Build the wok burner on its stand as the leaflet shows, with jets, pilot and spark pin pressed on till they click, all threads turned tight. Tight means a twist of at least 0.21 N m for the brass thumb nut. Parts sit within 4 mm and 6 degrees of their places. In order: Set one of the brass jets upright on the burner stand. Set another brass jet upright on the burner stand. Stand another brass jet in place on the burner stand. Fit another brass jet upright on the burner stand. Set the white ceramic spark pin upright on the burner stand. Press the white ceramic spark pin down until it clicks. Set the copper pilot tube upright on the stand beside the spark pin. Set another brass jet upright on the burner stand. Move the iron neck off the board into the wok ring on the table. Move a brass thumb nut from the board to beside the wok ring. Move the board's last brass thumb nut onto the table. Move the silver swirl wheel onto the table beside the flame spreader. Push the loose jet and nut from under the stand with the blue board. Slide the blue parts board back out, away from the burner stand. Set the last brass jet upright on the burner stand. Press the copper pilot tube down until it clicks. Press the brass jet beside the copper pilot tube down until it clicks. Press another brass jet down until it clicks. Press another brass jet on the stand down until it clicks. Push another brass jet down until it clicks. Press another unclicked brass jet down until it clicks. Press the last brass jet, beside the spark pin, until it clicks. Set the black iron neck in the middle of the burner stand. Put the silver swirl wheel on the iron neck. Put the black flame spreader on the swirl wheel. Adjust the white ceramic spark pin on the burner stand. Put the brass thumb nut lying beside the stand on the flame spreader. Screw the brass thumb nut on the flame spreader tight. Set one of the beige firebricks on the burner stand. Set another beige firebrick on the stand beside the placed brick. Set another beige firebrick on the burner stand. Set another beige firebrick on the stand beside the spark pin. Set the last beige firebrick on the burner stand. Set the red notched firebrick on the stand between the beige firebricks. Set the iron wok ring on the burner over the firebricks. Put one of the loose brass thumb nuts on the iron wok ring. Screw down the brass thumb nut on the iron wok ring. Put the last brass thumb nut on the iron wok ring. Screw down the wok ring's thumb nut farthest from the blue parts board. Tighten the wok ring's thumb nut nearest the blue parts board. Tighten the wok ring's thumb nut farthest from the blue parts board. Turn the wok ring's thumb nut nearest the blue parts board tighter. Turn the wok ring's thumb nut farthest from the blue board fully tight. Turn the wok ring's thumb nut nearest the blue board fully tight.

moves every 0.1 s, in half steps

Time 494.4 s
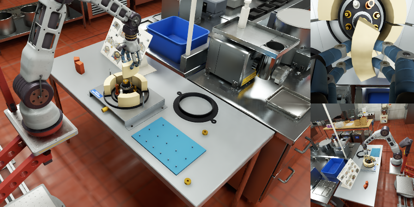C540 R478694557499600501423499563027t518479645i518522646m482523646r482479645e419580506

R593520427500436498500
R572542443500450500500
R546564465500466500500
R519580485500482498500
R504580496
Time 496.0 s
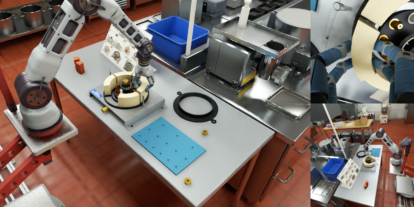C540 R492721545499600501404499529027t518479645i518522646m482523646r482479645e437591510

R502516500
R500510500
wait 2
Rt500537479i500449464m500448464
R500502498t500529486i500458476m500458476r500540477
Rt500510497i500484495m500484495r500516495
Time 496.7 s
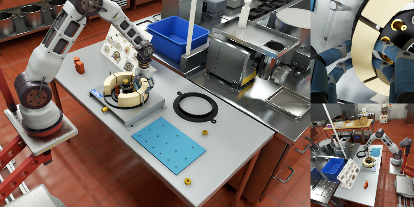C540 R492724545499600501404499529028t519479645i518522646m482523646r482479645e439592510

Rt500499500i500500501m500500501r500500501
hold
Rt500499500i500499500m500499500r500499500
Rt500499500i500499499m500499499
Rt500497500i500501499m500501499r500498499
Rt500493500i500506499m500505499r500492499
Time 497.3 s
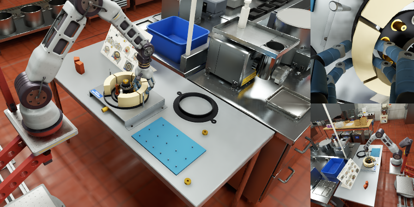C540 R492724545499600501404499529034t519476646i518526647m482526647r482477646e439592510

Rt500493501i500507500m500506500r500490500
Rt500496501m500505500r500493501
Rt500498501i500502500m500502500r500497501
hold
R500496502
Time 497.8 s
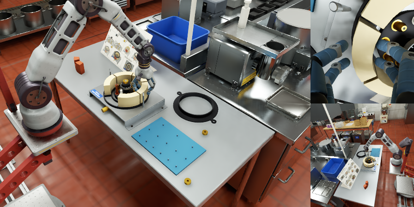C540 R492724545499600501404499529047t519469647i518531646m482531646r482468647e439592510

R500482502
R496466502500502502500
R479448516502514502500
R458436533502528502500
R433436551502540502500
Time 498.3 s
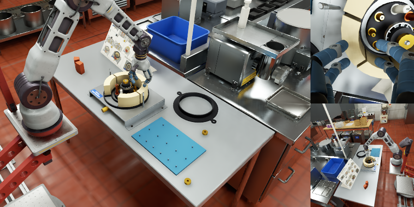C540 R486712550499600503409498542047t519469647i518531646m482531646r482468647e432587508

R416446566502550504500
R409456573502556506500
R407466575502558506500
R403478575502558506500
R401492575503560508500
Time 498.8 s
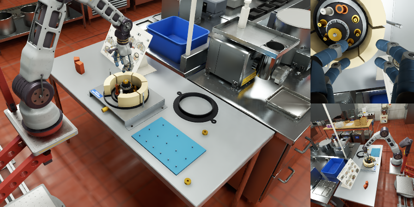C540 R461702569497600506442493582047t519469647i518531646m482531646r482468647e416581511

R401506573503560508500
R401516573503560508500
R399520571503560510500
R401522573501560510500
R403524573501560510500
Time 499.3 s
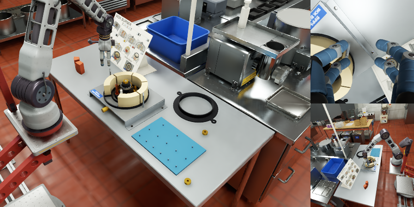C540 R434707589494599510495490599047t519469647i518531646m482531646r482468647e406581520

R403524575501560510500
R401524573501560510500
R401522575501560510500
R403522573501560512500
R403524573501560512500
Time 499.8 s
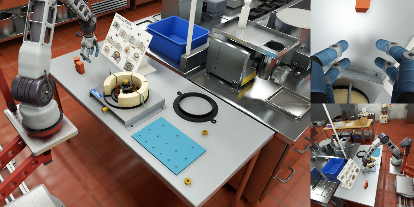C540 R408713609492599514549492587047t519469647i518531646m482531646r482468647e397586532

R403524573501560512500
R403524573501558512500
R410522566499554512500
R424522557499546510500
R453526537500530506500
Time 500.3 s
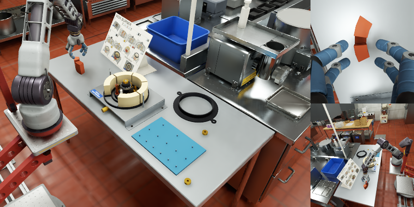C540 R384719626490598517584499555047t519469647i518531646m482531646r482468647e387595545

R477528518500514504500
R494520504
hold
hold
hold
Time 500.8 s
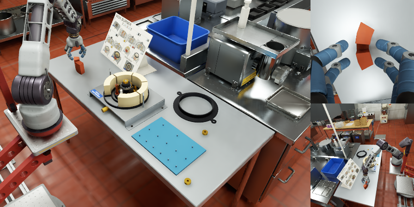C540 R383723627489598518585500552047t519469647i518531646m482531646r482468647e386597548

R502512500
R502528500500502500500
R502544502
R500548502
R500542500
